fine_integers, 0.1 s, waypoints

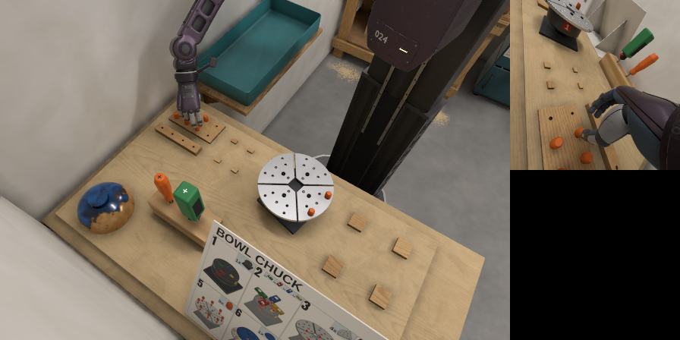R 484 -322 80, 0 1 -100, 58 82 0, 28, tips 13 19 104, 20 59 105, 6 60 105, -8 34 55, -18 33 50. Base. Camera 782 265 854, -35 -38 -86, -75 66 2
48393,-32160,8032,-9523,-29863,-96,2792,1266,1895,10433,2039,5910,10515,555,5984,10536,-836,3375,5534,-1755,3262,5028,0,0,0

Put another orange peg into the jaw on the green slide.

48568,-32849,7433,-9675,-29830,-32,2766,1278,1874,10435,2037,5917,10513,551,5996,10470,-840,3370,5490,-1727,3265,5045,-16,47,3
